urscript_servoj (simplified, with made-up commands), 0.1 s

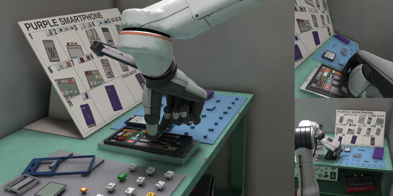R joints -17 15 99 -67 92 103, 613 10 779, 19 -4 -98, -10 -99 2, 0, tips 24 56 154, 27 74 157, 9 62 97, -14 58 87, -31 57 78. Torso joints 238. Base. Camera 281 654 1098, 47 -83 -30, -88 -47 -5
servoj([-0.3012, 0.2593, 1.7305, -1.1773, 1.6048, 1.7896])
rq_move(255)
set_thumb([0.024, 0.056, 0.154])
set_index([0.027, 0.074, 0.157])
set_middle([0.009, 0.062, 0.097])
set_ring([-0.014, 0.058, 0.087])
set_little([-0.031, 0.057, 0.078])
set_torso([0.238])
set_base([0.000, 0.000, 0.0000])

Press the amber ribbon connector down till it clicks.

servoj([-0.3026, 0.2685, 1.7406, -1.1723, 1.5878, 1.8093])
set_thumb([0.025, 0.061, 0.152])
set_index([0.028, 0.069, 0.154])
set_little([-0.030, 0.057, 0.078])
set_base([0.000, 0.000, 0.0001])
